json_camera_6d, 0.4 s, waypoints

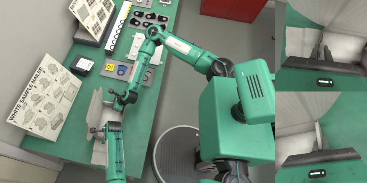R -171 87 1213, -62 28 73, 16 -87 47, 10. L -181 260 1093, -32 40 86, 16 -87 47, 22. Base. Camera 1143, 2 -47 -88
{"right": {"position": [-0.171, 0.087, 1.213], "rotation": [-0.768, -0.409, -0.493, 0.161, -0.868, 0.469], "gripper": 0.010}, "left": {"position": [-0.181, 0.260, 1.093], "rotation": [-0.933, -0.288, -0.214, 0.161, -0.870, 0.467], "gripper": 0.022}, "base": [0.000, 0.000, 0.000]}

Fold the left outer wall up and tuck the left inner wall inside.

{"right": {"position": [-0.173, 0.091, 1.223], "rotation": [-0.762, -0.417, -0.495, 0.170, -0.867, 0.469], "gripper": 0.007}, "left": {"position": [-0.185, 0.265, 1.039], "rotation": [-0.935, -0.292, -0.202, 0.171, -0.868, 0.466], "gripper": 0.022}, "base": [0.000, 0.000, 0.000]}
